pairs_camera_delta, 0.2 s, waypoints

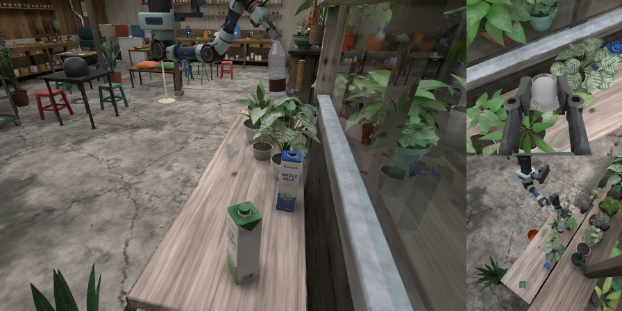R 183 -513 1078, 61 80 -3, -56 40 -72, 32. Base. Camera 1449, 1 -88 -48

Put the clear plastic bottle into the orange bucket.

position x=-35 y=+23 z=-42 rotation rx=-0.3 ry=+4.3 rz=+2.6 grip=-3 | base forward=+0 left=+0 turn_left=+0.0
